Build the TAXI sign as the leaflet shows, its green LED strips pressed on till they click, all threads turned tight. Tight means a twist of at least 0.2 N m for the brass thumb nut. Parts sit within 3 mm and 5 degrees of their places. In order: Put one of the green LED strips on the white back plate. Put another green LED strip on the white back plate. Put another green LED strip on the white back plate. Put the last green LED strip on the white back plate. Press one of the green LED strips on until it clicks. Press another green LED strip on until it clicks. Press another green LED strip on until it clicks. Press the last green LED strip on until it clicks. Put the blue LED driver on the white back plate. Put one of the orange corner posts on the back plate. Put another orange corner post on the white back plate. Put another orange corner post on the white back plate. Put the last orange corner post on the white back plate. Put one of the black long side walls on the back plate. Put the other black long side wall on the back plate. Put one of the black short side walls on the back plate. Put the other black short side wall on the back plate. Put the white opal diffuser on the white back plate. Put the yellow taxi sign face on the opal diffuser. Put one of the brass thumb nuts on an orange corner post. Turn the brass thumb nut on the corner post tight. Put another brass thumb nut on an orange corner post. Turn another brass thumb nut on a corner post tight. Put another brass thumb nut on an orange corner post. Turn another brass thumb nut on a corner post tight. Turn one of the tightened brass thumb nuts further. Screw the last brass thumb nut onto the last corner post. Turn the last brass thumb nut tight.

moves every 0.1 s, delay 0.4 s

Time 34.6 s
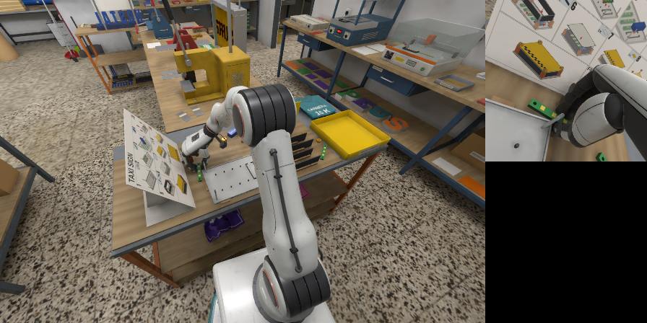C548 R445671392498600499402498479014t522547677i534582678m509583678r486557594l470555585e508551323 E483548

Rt503531489i497486495m500489494r500500496l501501496
Rt502529490i497486495r500500496l501501496
Rm499489495r500500496l501501496
Rr500500496
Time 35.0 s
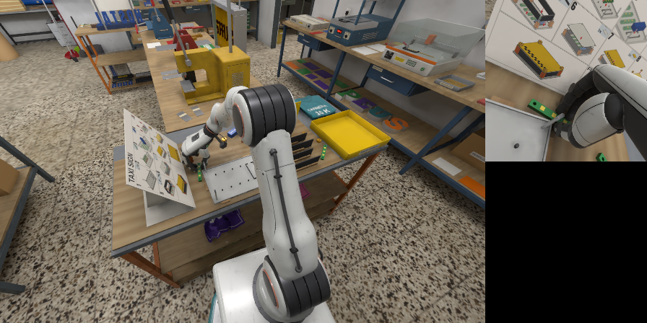C548 R445671392498600499402498479011t522548677i534581678m509581677r486557593l470555584e508551323 E483548

Rr499501496l500501497
Rt502526491i498487496m499491496r499501496l500501497
Rt502523493i498489497m499492497r500501496l500501497
Rt502520493i498490496m499494497r500501496l500501497
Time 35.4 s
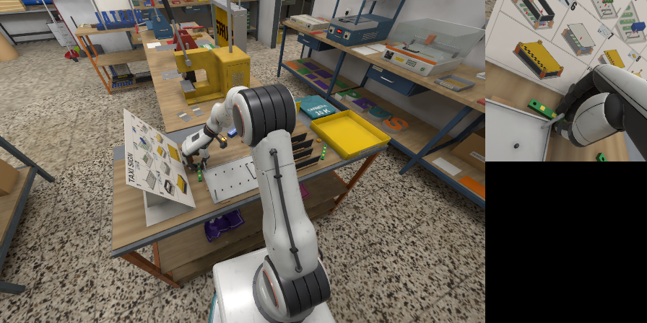C548 R445671392498600498402497479009t522550677i533580678m509580677r486557587l470557578e508551324 E483548

Rt502518494i498491496m500494497
Rt502517495i498491497m500495498r499502498l500501498
Rt501516495i499492497l500501499
Rm500496498r499502499
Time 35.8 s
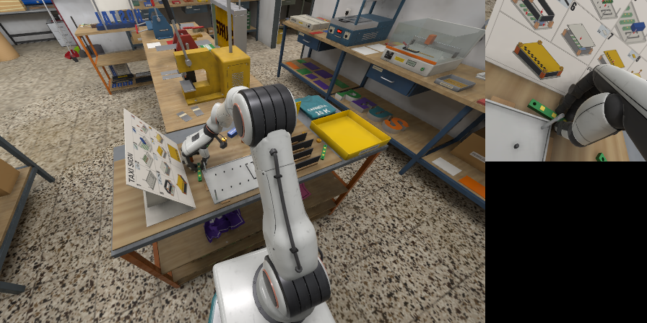C548 R445671392498600498402497479010t521550677i534580678m508580677r486558582l470558574e508551324 E483548

Rt501514496i499493497r500502499
R500502498t501512497i498494498m500497499
R500503498t501511497
Rt501510497m500498499
R501503498500500500500i499495498
Rt501509498i499495499
hold
Rt501508498m499498500
